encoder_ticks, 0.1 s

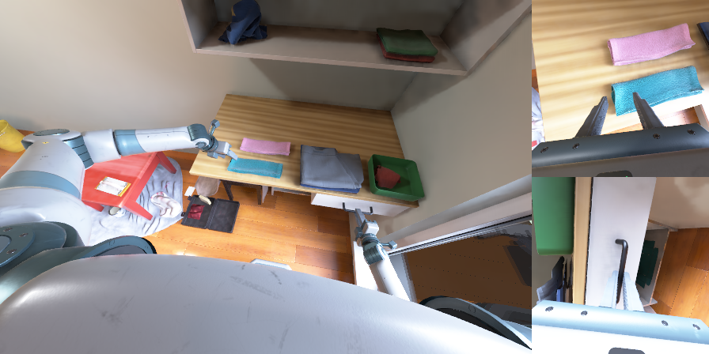R joints -15 23 -7 84 -31 -5 145, 523 -394 712, 89 0 -46, -46 0 -89, 12. L joints 59 53 -88 102 50 -49 55, 634 287 885, 39 -18 -90, -12 -98 14, 56. Torso joints 871. Base. Head 10 58. Camera 123 12 1582, 52 9 -85, 17 -98 0
1873,2311,1967,3000,1694,1988,3696,12,2715,2653,1045,3204,2622,1486,2671,56,871,0,0,2048,2162,2708

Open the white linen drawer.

1858,2305,1980,3010,1690,1997,3692,0,2714,2654,1045,3206,2620,1486,2673,56,872,0,0,2048,2162,2708
